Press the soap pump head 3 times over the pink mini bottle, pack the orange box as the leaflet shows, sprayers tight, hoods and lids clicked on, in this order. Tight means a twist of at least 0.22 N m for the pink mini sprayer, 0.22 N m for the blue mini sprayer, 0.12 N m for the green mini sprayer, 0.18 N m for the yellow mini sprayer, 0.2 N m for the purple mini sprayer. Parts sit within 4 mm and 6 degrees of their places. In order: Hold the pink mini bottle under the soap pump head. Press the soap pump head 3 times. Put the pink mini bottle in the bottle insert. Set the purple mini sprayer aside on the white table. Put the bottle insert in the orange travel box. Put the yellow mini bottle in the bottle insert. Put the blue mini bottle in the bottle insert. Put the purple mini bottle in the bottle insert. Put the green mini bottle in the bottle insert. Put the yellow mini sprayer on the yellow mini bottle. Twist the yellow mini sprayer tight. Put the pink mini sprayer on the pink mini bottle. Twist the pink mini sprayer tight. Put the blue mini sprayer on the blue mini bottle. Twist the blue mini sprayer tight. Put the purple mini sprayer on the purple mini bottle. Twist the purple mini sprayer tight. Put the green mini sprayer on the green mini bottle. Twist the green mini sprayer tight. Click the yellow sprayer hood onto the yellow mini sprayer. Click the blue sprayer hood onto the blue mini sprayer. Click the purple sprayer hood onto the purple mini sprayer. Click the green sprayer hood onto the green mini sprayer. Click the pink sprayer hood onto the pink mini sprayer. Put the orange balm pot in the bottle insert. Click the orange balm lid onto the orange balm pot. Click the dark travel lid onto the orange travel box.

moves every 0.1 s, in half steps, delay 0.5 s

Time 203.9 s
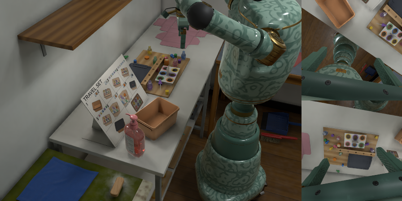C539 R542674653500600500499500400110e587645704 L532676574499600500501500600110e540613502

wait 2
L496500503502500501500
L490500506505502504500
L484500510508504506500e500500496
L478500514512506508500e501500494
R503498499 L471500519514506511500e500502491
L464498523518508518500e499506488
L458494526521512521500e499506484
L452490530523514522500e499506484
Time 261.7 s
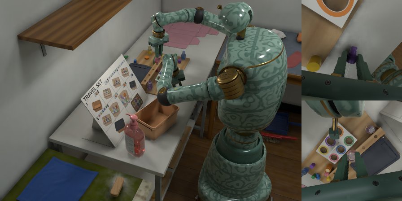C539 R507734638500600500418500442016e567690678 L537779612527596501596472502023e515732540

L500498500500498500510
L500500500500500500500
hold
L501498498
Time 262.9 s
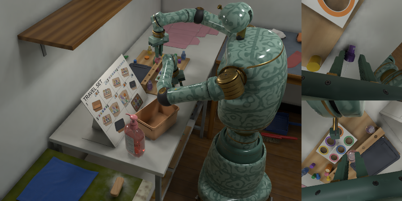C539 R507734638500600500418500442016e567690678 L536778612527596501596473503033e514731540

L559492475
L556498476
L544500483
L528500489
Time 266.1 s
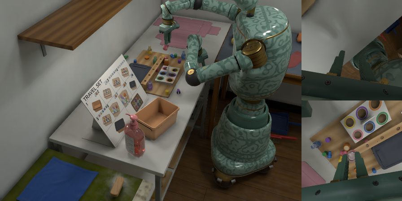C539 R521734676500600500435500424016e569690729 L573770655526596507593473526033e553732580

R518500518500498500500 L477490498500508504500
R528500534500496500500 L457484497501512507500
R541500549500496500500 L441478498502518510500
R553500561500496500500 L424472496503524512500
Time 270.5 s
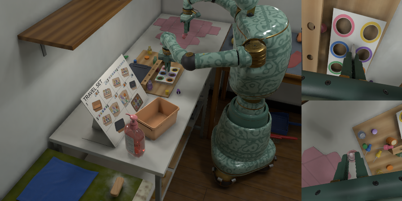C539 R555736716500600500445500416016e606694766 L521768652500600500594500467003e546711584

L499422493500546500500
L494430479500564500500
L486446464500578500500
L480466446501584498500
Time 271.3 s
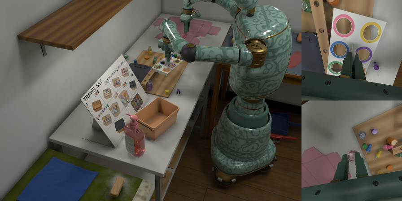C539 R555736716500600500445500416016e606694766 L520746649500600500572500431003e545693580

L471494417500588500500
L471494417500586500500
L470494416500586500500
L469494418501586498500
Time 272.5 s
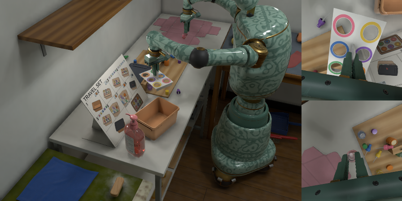C539 R555736716500600500445500416016e606694766 L501741600500600501412501453003e551684548

L477496438500566500500
L485496457500546500500
L491496473500530500500
L495498487500516500500
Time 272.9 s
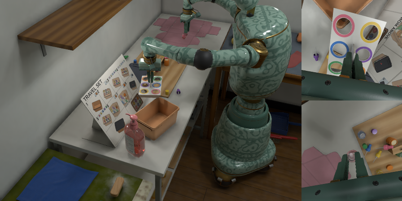C539 R555736716500600500445500416016e606694766 L493740580500600500403500524003e554682542

hold
hold
hold
L505498494
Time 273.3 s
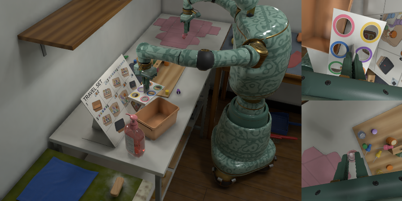C539 R555735716500600500445500416016e606694766 L488739569500600500421500561003e555682541

L510498485
L518498471
L524498460500498500500
L529498450
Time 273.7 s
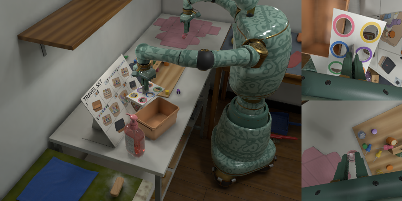C539 R555736716500600500445500416016e606694766 L487739567500600500425500566003e555682541

L532498444
L533498441
L532498442500498500500
L528502451
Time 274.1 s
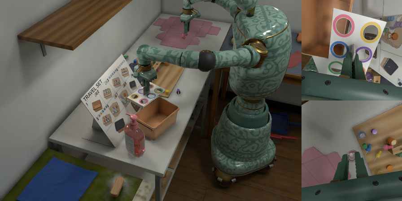C539 R555736716500600500445500416016e606694766 L490739563500600500425500566003e558681535

L521504461
L514508476
L509514486
L505528494
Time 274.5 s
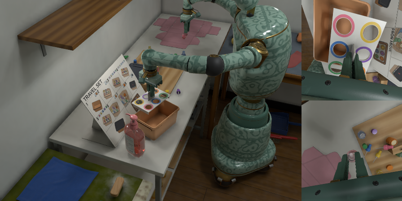C539 R555736716500600500445500416016e606694766 L496739550500600500424500565003e566682525

L501542498
L500554500502500501500
L502564501
L502566501
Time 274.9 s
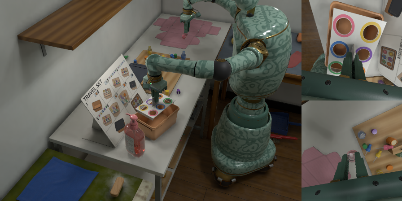C539 R555736716500600500445500416016e606694766 L500740543500600500424500565003e569682521

L502562501
L502554501
L503544499
L503530499
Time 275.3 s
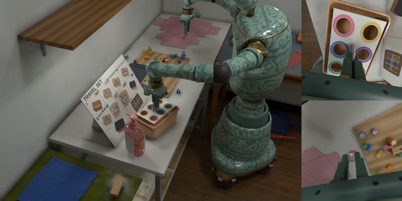C539 R555736716500600500445500416016e606694766 L500751542500600500424500565003e569688520

L500520500
L500514500
L502508501
hold
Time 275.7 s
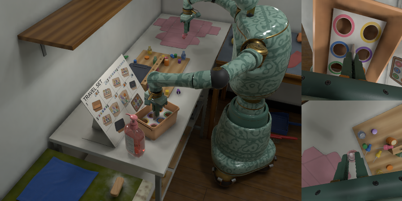C539 R555736716500600500445500416016e606694766 L500764543500600501424500565003e568693520

hold
hold
hold
L503500499
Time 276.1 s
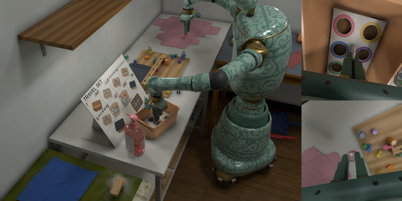C539 R555735716500600500445500416016e606694766 L500769542499600500424499565003e568695520

hold
L504498497
hold
L503498499
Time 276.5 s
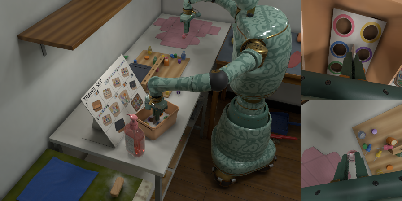C539 R555736716500600500445500416016e606694766 L500769542499600500424499565003e568695520

hold
L503500499500500500515
hold
hold
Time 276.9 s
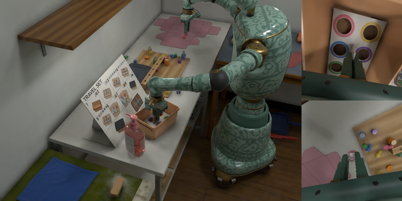C539 R555736716500600500445500416016e606694766 L501769542499600500424499565003e568695520

hold
L500496500
L500488500
L500478500
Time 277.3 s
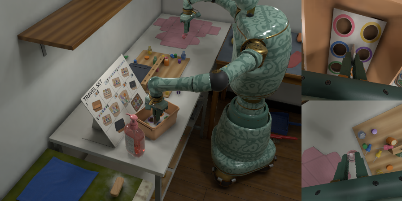C539 R555736716500600500445500416016e606694766 L501769542499600501424499565018e568695520

L502458501
L504442500
L514436498
L529440496
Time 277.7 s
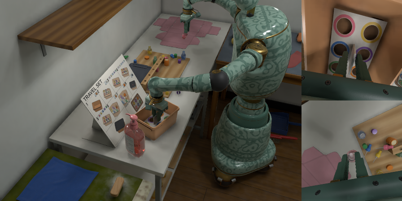C539 R555736716500600500445500416016e606694766 L501769542500600501424499565018e568695520

L550454493
L571470492
L589484490
L599492488
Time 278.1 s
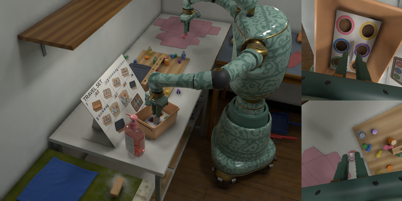C539 R555736716500600500445500416016e606694766 L502759542499600501424499565018e571690518

L602498487
L596504489
L578516491
L557530492
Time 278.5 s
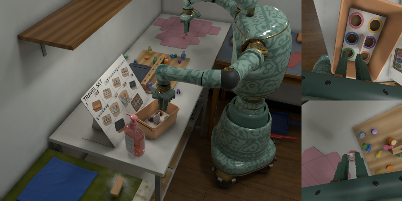C539 R555736716500600500445500416016e606694766 L514750540499600500424499565018e583689509

L535548497
L518560500
L507560499
L503552499
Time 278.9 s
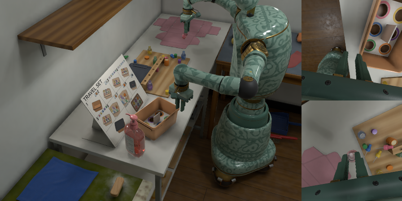C539 R555735716500600500445500416016e606694766 L534751538499600501424499565018e600695501

L502538501
L502524501
hold
hold
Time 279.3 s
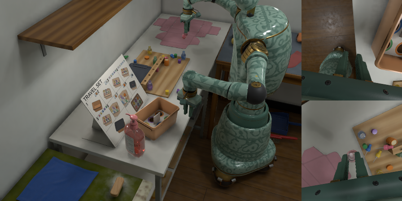C539 R555735716500600500445500416016e606694766 L540760537500600500424500565018e603698500

hold
hold
hold
B501504500
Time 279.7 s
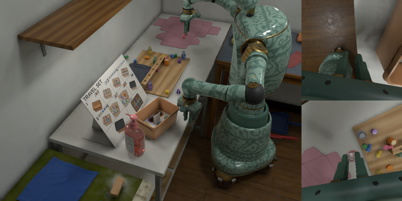C539 R555735716500600500445500416016e606694766 L541769537500600500424500565018e602698500

B503513500
B506522500
B508530500
L499502497 B510539499
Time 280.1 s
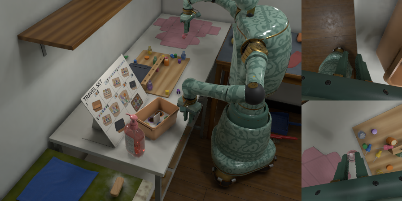C539 R555735716500600500445500416016e606694766 L541769537500600500424500565018e602699500

B512546499
B514552499
B516558499
B516562499
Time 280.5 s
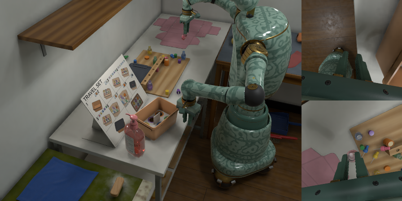C539 R552735709500600500445500416016e602694758 L538769530500600500424500565018e598699492

B517565500
B517567499
B517567499
B517565499
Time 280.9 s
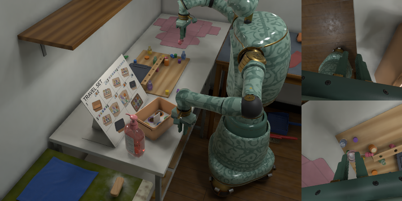C539 R545735693500600500445499417016e596694743 L531769513500600500424500565018e592699477

R502500501 B517562499
B516559499
B514554500
B512547500
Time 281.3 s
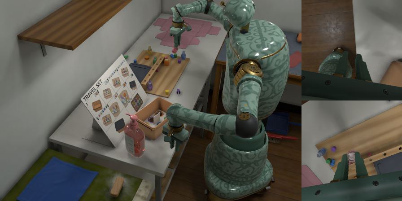C539 R534735666500600500445500417016e586694716 L519769487500600500424500565018e580699450

B510540499
B509532499
B507524500
B504515500
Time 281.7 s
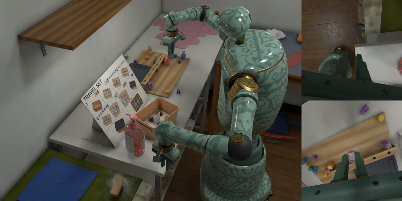C539 R522736637500600500444500417016e573694685 L507770458500600500425500566018e567699419

hold
hold
hold
hold
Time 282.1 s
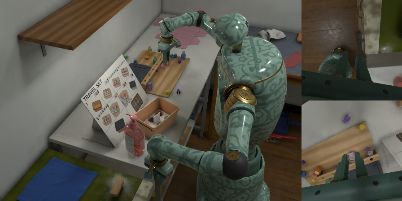C539 R516736623500600500444500417016e568694673 L501770444500600501425499566018e562699407

hold
hold
R501500498
R499500488498500499500 L497490505
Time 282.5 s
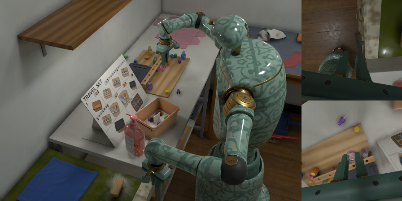C539 R515736620500600500444500417016e567694669 L499769441500600500425500566018e560699403

R497500474497500496500 L493480510
R492502452496502494500 L486466520
R489504430495502493500 L478452527
R486504411491504491500 L473438533500498500500
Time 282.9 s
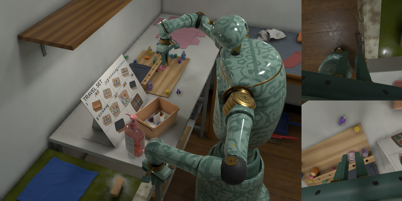C539 R515736620500600500444500417016e567694669 L499769441500600500425500566018e560699404

R485504399489504490500 L470428539
R485504395489504490500 L468426542500498500500
R483504394489504490500e431508435 L468426542
R483504394489504490500e437512434 L468426542498498499500
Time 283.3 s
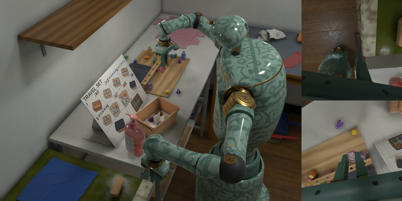C539 R514736612503600498444500417016e558693665 L497764444500600500425499566018e556697405

R484506392490504488500e441510429 L468426542
R483504394490504488500e446510425 L468426542
R483504394489504490500 L469428541
R483504394489504490500 L473434538500498500500e465458536
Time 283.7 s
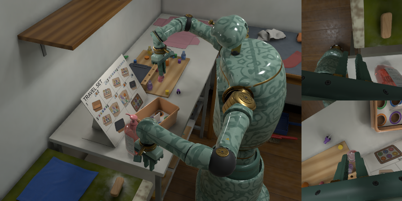C539 R510737590511599491441499419016e543693653 L490748453500600501424499565018e547691409

R483504394489504490500 L476444531e474460532
R483504394489504490500 L483460521
R484502396491504491500 L489476513
R486504404491504491500 L496488507
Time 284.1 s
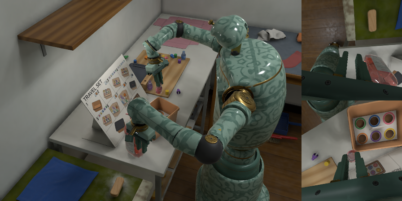C539 R506739570518597485439499421016e533694640 L484734461500600500423500564018e540684414

R487504418493504492500
R490502442494502495500
R495500464495502497500
R496498485
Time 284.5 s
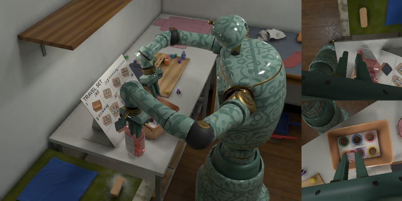C539 R502740547526594478437499422016e524696621 L479722468500600500423500563018e534676421

hold
R500498500
hold
hold
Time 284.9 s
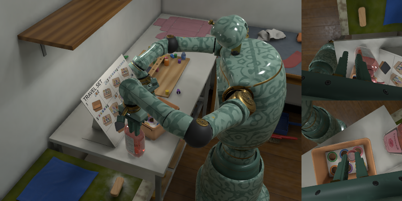C539 R499741529531591473435500424016e521697605 L478720469500600500423500563018e533676422

hold
hold
hold
hold
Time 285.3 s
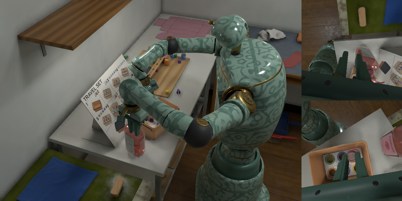C539 R499741527531591471435499424016e521698603 L478720469500600500423500563018e533676422

hold
hold
hold
hold
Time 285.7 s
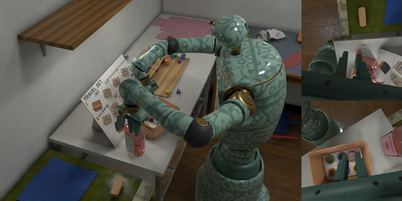C539 R499741527531591471435499424016e521698603 L478721469500600500423500563018e533676422

hold
hold
hold
hold
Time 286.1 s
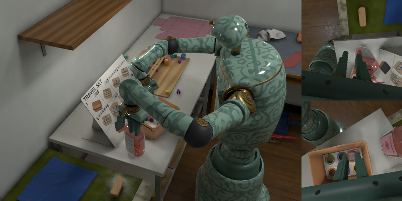C539 R499741527531591471435499424016e521698603 L478721469500600500423500563018e533676422

hold
hold
hold
hold
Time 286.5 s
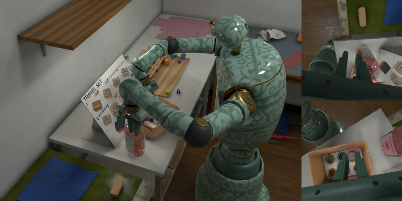C539 R499741527531591471435499424016e521698603 L478721469500600500423500563018e533676422

hold
hold
hold
hold
